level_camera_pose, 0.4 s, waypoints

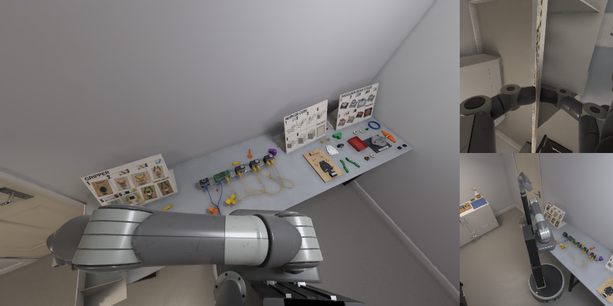R -631 810 6, -46 87 -19, 80 50 33, 0, tips 0 -10 157, 30 114 165, 0 10 159, -30 115 165. Base. Camera 1043, 0 83 56, 100 0 0
R342702252454587481580550533000t500500500i500500500m500500500r500500500 B500500500

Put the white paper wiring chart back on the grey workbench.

R343692252454587481580550533000t500514489i500487508m500474482r500487508
